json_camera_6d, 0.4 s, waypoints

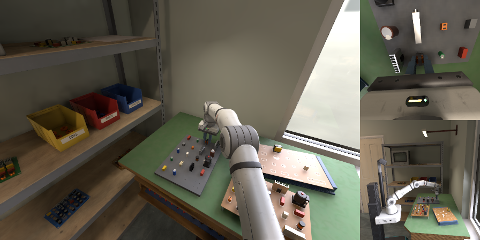R 163 126 937, 0 84 54, -87 -27 41, 19. Base. Camera 659, 0 -84 -54
{"arm": {"position": [0.163, 0.126, 0.937], "rotation": [-0.491, 0.470, -0.733, -0.871, -0.269, 0.411], "gripper": 0.019}, "base": [0.000, 0.000, 0.000]}

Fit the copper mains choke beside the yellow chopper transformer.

{"arm": {"position": [0.230, 0.088, 0.889], "rotation": [-0.701, 0.387, -0.599, -0.713, -0.383, 0.588], "gripper": 0.000}, "base": [0.000, 0.000, 0.000]}
